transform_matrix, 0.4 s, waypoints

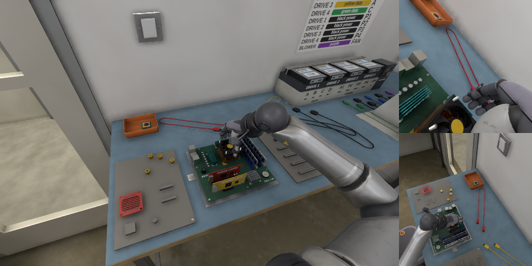R 424 -328 64, 4 9 -100, 99 -14 3, 70, tips 13 -2 104, 17 80 105, 3 80 105, -11 80 102. Base. Head -30 42. Camera 122 -44 476, 64 -37 -67, -50 -87 0
matrix: 0.134 0.990 0.039 0.424 0.986 -0.137 0.091 -0.328 0.095 0.026 -0.995 0.064; gripper: 0.070; thumb: 0.013 -0.002 0.104; index: 0.017 0.080 0.105; middle: 0.003 0.080 0.105; ring: -0.011 0.080 0.102
base: 0.000 0.000 0.000
head: -0.525 0.732

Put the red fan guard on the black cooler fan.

matrix: 0.141 0.989 0.045 0.423 0.986 -0.144 0.088 -0.317 0.093 0.032 -0.995 0.091; thumb: 0.012 -0.002 0.104; index: 0.017 0.081 0.105; ring: -0.010 0.080 0.102
head: -0.527 0.732
